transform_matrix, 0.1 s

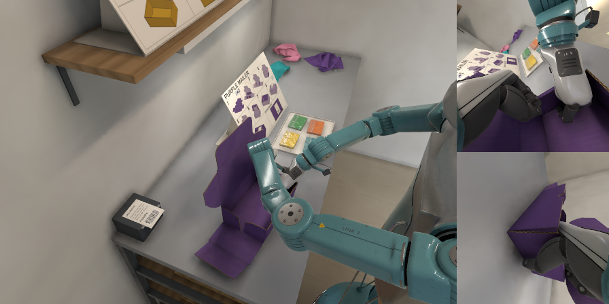R 511 -107 800, 56 -11 -82, 16 99 -2, 12, tips 15 30 124, 21 54 124, 4 59 125. L 548 -105 867, 6 -2 -100, -17 99 -2, 0, tips 12 -32 124, 20 -42 122, 5 -41 119. Base. Camera 279 606 1667, 38 -62 -68, -86 -50 -2
right matrix: -0.810 0.159 0.565 0.511 0.118 0.987 -0.108 -0.107 -0.575 -0.021 -0.818 0.800; gripper: 0.012; thumb: 0.015 0.030 0.124; index: 0.021 0.054 0.124; middle: 0.004 0.059 0.125
left matrix: -0.984 -0.170 0.057 0.548 -0.171 0.985 -0.015 -0.105 -0.054 -0.025 -0.998 0.867; gripper: 0.000; thumb: 0.012 -0.032 0.124; index: 0.020 -0.042 0.122; middle: 0.005 -0.041 0.119
base: 0.000 0.000 0.000

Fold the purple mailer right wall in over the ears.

right matrix: -0.809 0.142 0.571 0.503 0.097 0.989 -0.108 -0.109 -0.580 -0.032 -0.814 0.791; gripper: 0.011; thumb: 0.015 0.031 0.124; index: 0.021 0.056 0.125
left matrix: -0.980 -0.196 0.036 0.538 -0.196 0.981 0.004 -0.104 -0.036 -0.003 -0.999 0.857; thumb: 0.011 -0.037 0.122; index: 0.021 -0.048 0.125; middle: 0.004 -0.050 0.125
